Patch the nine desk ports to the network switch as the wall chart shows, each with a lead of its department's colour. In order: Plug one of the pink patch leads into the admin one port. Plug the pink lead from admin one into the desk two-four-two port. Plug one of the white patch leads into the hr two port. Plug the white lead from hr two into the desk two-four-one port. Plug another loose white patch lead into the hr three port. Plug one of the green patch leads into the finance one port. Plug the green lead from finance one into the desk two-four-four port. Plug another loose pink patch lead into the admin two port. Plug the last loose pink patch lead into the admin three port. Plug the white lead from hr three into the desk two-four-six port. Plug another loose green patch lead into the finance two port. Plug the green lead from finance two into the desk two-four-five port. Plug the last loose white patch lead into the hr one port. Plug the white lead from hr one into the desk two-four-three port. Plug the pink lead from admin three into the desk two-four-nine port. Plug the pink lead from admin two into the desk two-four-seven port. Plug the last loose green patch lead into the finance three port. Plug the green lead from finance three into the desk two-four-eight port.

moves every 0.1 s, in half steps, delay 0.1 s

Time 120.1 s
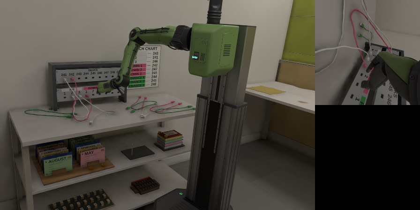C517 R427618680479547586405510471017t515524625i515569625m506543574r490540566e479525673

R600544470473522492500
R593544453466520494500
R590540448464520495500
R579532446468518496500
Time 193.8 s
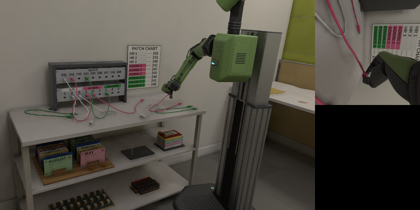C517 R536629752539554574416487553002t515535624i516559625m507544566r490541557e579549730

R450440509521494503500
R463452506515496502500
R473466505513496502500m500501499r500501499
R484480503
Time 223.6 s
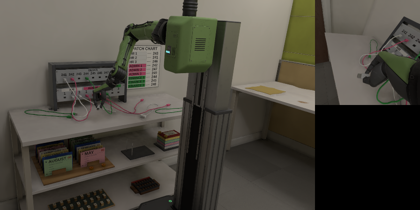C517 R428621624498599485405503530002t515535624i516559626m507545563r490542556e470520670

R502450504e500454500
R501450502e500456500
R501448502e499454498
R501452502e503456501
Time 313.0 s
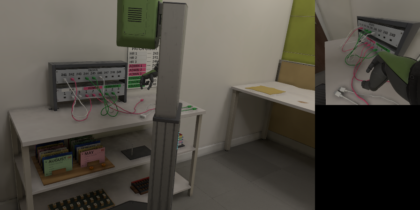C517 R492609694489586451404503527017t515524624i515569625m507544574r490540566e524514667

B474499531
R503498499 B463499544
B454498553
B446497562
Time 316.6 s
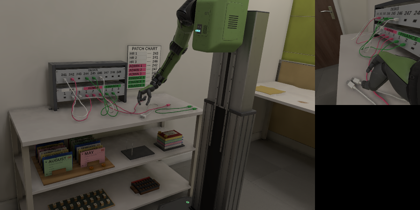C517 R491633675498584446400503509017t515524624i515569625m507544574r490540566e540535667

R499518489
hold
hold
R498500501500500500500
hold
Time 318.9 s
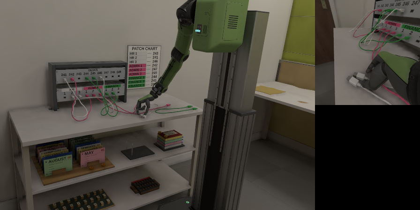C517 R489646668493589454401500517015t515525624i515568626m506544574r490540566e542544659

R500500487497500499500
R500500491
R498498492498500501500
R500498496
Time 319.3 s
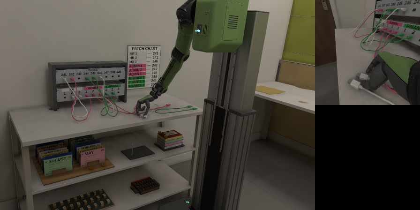C517 R489646666493588453401501517015t515525624i515568626m506544574r490540566e543544660

hold
hold
hold
R504502498
R505502497498500501500
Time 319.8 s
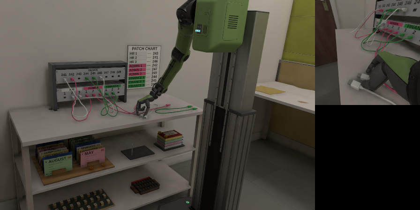C517 R489646665493588452401501516015t515525624i515568626m506544574r490540566e543544660

R505502497
hold
hold
Rt500504500i500495500
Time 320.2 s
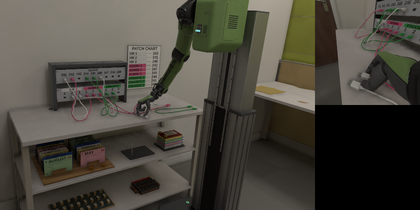C517 R490646665492587452401500516016t515525624i515568626m506544574r490540566e543545659

Rt500505500i500494500
Ri500494500
Rt500504500i501493500
Rt500504500i501494500
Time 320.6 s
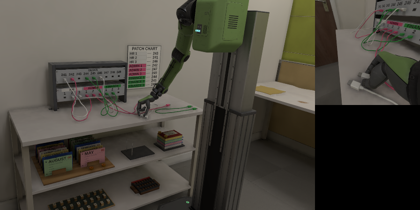C517 R490646665492587452401500516008t515530624i515563626m506544574r490540566e543545659

Ri501493499
Rt500505498i501492497r500500499
Rt501519493i503480491m500500497r500500497
Rt503530487i506470485
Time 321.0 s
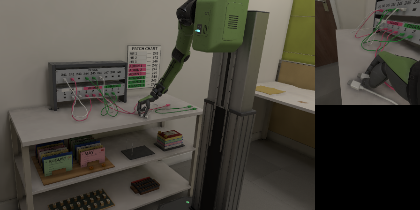C517 R490647665492587452401500516005t516531624i516558625m506544574r490540566e543545659

Rt502524491i504478490m500500497r500500497
Rt501516495i502485495m500500497r500500497
Rm500500497r500500497
R501496502m500500497r500500497
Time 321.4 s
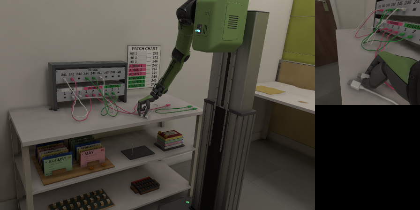C517 R490647665492587452401501516004t515532624i516558625m506544570r490540562e544545659

R501480517497498499500i503484494m500500497r500500497
R504464531496496497500
R505460535496494495500t502516495m500500497r500501497
R505462529
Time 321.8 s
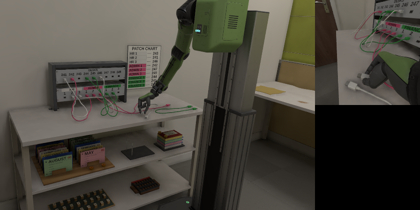C517 R491642669495586450401502514004t515532624i516558626m507544567r490540558e543542661

R503476516497498499500m500500497
R501490506497498499500r500501499
hold
hold
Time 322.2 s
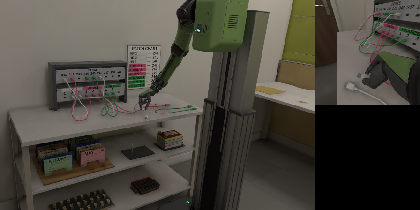C517 R491638672497585448401504512004t515532624i516558626m507544564r490542556e542538664

R500500500
hold
R499498498501502497500
R493494499500508491500
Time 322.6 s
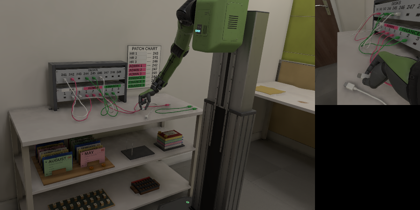C517 R491638672497585448401504512004t515532624i516558626m507544563r490542556e542538664

R486488498499514483500
R479484492500520476500
R475482481503524472500
R470480468505528473500
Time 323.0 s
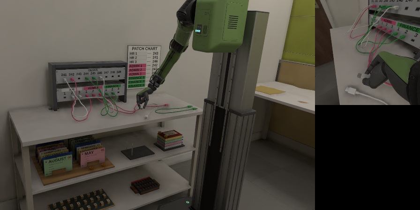C517 R488635671503585448404518523004t515532624i516558626m507544563r490542556e541532669

R465478459509532476500t503519493i503481491m500501499r500501500
R460476452511532482500t504523491i504477489
R458472449514532487500t504527489i505475488
R456468448514532493500t504530487i506472486
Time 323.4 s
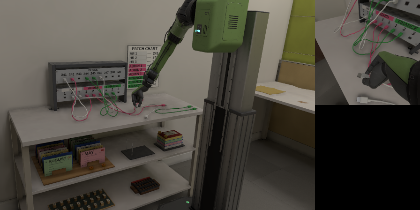C517 R479630661506588453418531548004t516533624i516557625m507545563r490543556e532517675

R452462450515532500500t504532485i506469483
R447454452519530507500t505534484i507468482
R443444454519530513500
R438434456519530518500t504526489i505474487
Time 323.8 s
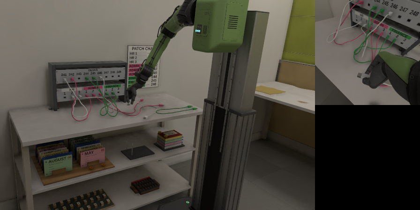C517 R469622652496593463429523566003t516533624i516557625m507545563r490543556e524511675

R435424460519528522500t502518494i503482493m500500499r500501499
R435414464520528528500t502517494i503483493
R437408470519526531500t503521492i504480491
R445412477516522530500t503524491i505476489r500499500
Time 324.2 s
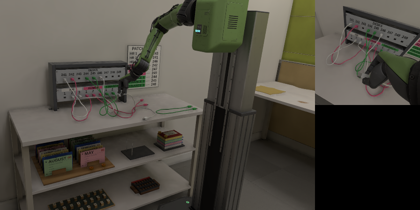C517 R455606645473594479442502582004t516533624i516558625m507545562r490544555e512506673

R455424484512518525500t503527489i504472486m500500501
R466438489508514521500t504530487i503469484
R475452494506510517500t505533484i507467482
R486474498504506509500
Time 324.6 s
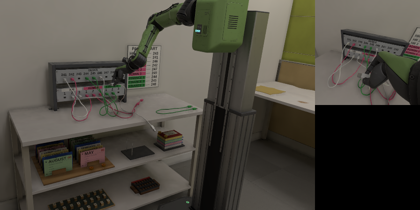C517 R446591642455589490454486587003t515533624i516557625m507545563r490543555e505503671

R496492500t505530487i506471485
Rt503522492i504478490m500500499r500501500
Rt503515495i503485494
hold
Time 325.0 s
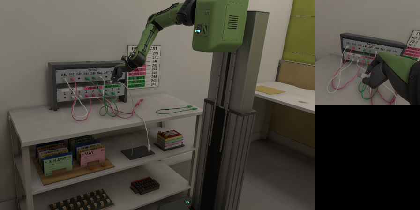C517 R445589642453588493456484588004t516533624i517558625m507545562r490544555e504502670

hold
Rm500500501
hold
R500500500
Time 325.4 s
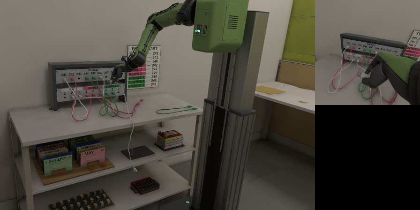C517 R445589642453588492455484588004t517533624i517558625m507545562r490544555e504502670

hold
hold
hold
hold
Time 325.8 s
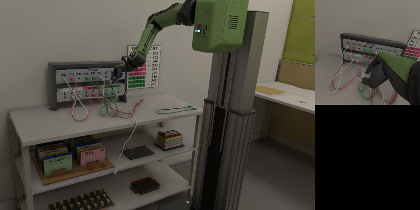C517 R445589642453588492455484588004t517533624i517558625m507545563r490544555e504502670

hold
hold
hold
hold
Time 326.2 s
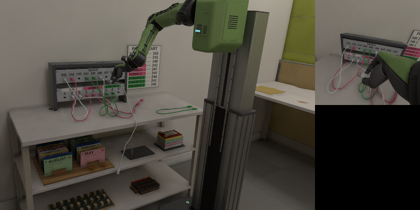C517 R445589642453588492455484588004t517533624i517558625m507545563r490544555e504502670

hold
Rt500515495r500499501
hold
hold
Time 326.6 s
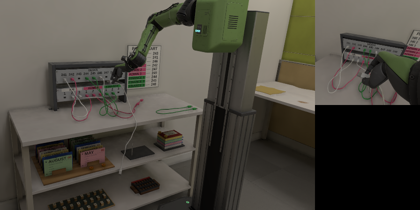C517 R445589642453588492455484588004t517533624i517558625m507545563r490543556e504502670

hold
hold
hold
hold
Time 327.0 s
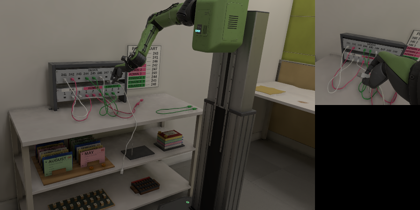C517 R445589642453588492455484588004t517533624i517558625m507545563r490543556e504502670

hold
hold
hold
hold
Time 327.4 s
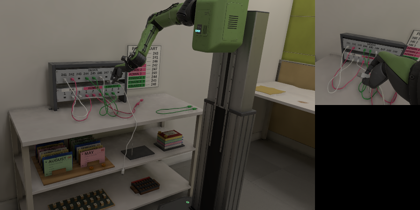C517 R445589642453588492455484588004t517533624i517558625m507545563r490543556e504502670

hold
hold
hold
hold
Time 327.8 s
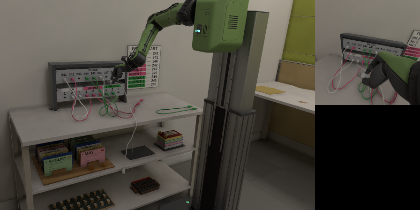C517 R445589642453588492455484588004t517533624i517558625m507545563r490543556e504502670

hold
hold
hold
hold
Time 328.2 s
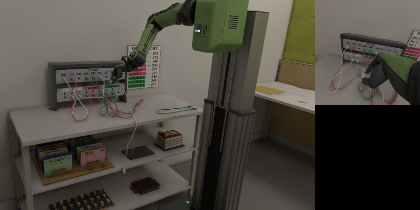C517 R445589642453588492455484588004t517533624i517558625m507545563r490543556e504502670

hold
hold
hold
hold
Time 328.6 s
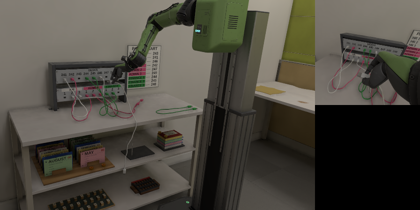C517 R445589642453588492455484588004t517533624i517558625m507545563r490543556e504502670

hold
hold
hold
hold
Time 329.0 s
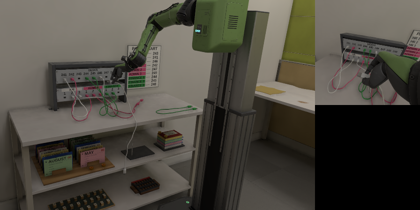C517 R445589642453588492455484588004t517533624i517558625m507545563r490543556e504502670

hold
hold
hold
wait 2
B504500498
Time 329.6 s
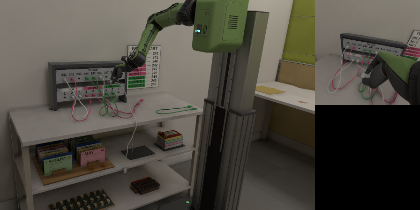C517 R445589642453588492455484588004t517533624i517558625m507545563r490543556e504502670

B512500495
B522500491
B531500488
B539499485
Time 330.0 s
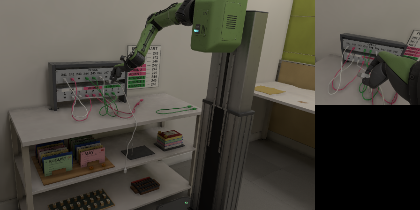C517 R442589642453588493457484589004t517533624i517558625m507545563r490543556e501502669

B546499482
B552499480
B559499478
B564499475
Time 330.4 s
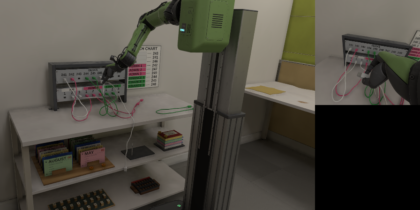C517 R430589639453588495461484591004t517533624i517558625m507545563r490543556e491502663

B568498474
B570498473
B571498473
B571498473
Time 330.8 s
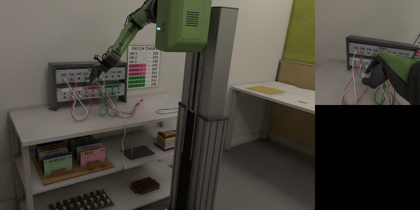C517 R411589636452588499468484593004t517533624i517558625m507545563r490543556e474502656

B572498472
B570498473
B567498475
B563499476
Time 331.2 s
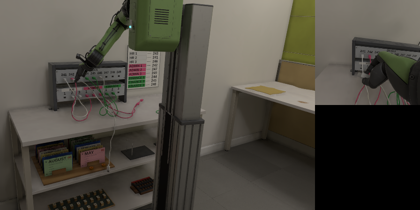C517 R391589635453588503476484596004t517533624i517558625m507545563r490543556e455502649

B558499479
B551499480
B544499482
B537499486
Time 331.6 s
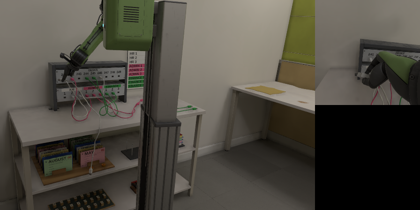C517 R374589635453588506482484597004t517533624i517558625m507545563r490543556e439502645

B529499489
B521500493
B511500497
hold
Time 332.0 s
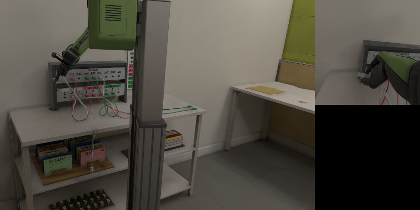C517 R365589635453588508486484598004t517533624i517558625m507545563r490543556e431502643

hold
hold
hold
hold
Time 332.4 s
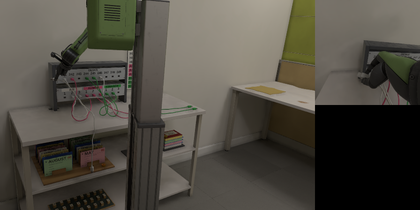C517 R365589635453588508486484598004t517533624i517558625m507545563r490543556e430502643

R497500506500510503500
R498502513500520506500
R498512516497530506500
R491522517494536506500
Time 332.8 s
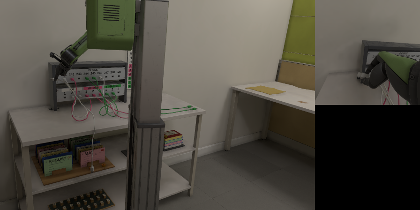C517 R364589637452587511493484598004t517533624i517558625m507545563r490543556e435509643

R481536518493544504500
R473548521490548501500
R470558521487548498500t501517494i502483493
R473562523487548498500t501521492i503479491
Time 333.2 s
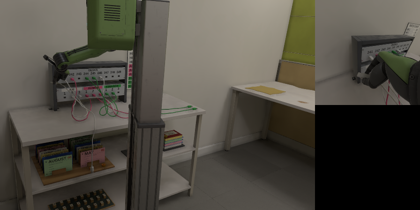C517 R360598642456587521528491596004t516533624i517558625m507545563r490543556e440540627

R480564528489550497500t502524490i504476489
R487564532490550496500t502528488i505473487
R496562534492550494500t503530486i506470484
R508558537493550493500t504533484i507467482
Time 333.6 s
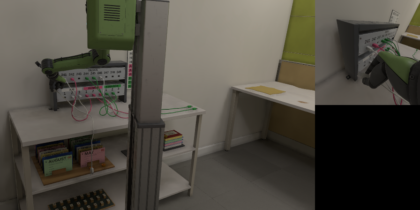C517 R357611647466590527556497583003t516533624i516558625m507545563r490543556e430550617

R522552543497544491500
R534546547500538492500
R543536550503524494500
R541526549504512496500
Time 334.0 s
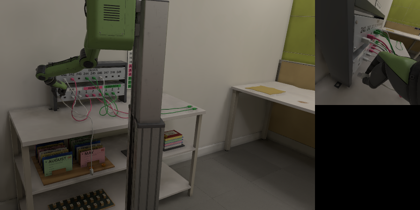C517 R361622656481593532580495560003t516534623i516558625m507545563r490543556e416553609

R536516543506504497500t503530486i506469484
R525510529t502522492i505477490m500500499r500501499
R514506514t501514495i503484494
hold
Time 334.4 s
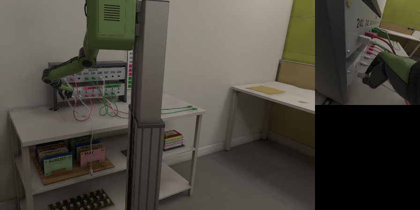C517 R368627665485592536583492556003t516534623i516558625m507545562r490543556e416552610

hold
Rm500500501
hold
hold
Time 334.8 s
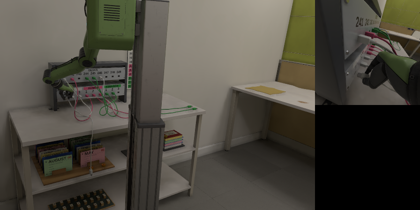C517 R369627665485592536583492556004t516533623i517558626m507545562r490544555e416552610

hold
hold
R500498500
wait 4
R499502501503508506500
R498502504505514511500
R498502504504510510500
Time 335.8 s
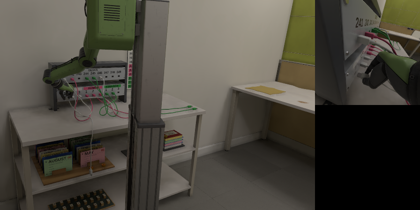C517 R369627665484591537584493554004t516533623i517558626m507545563r490544555e416552610

R498500504
R497500506
R497500508
R494500508499500499500
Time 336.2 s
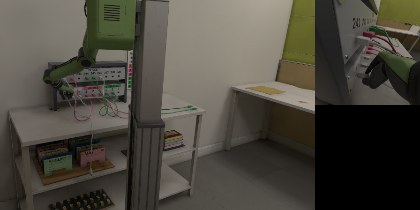C517 R368627667482590540586495550004t515533623i517558626m507545563r490544555e415551610

R494498508
R493498507499500501500
R494500508t503515496r500499501
Rt504517495i502482493
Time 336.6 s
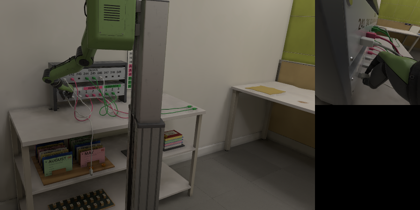C517 R367627668482591539586496550004t515533623i517558626m507545563r490544555e412551609

Rt505520493i503479491
Rt505524491i504475489
Rt506527489i504472486
Rt506529487i504468484
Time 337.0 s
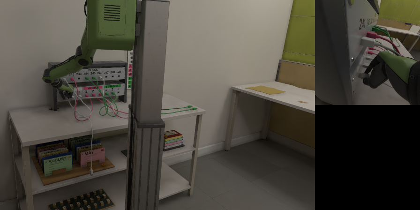C517 R367627669482591538587496550003t514534623i517558626m507545563r490543556e412550609

Rt507532484i506466481
hold
hold
hold
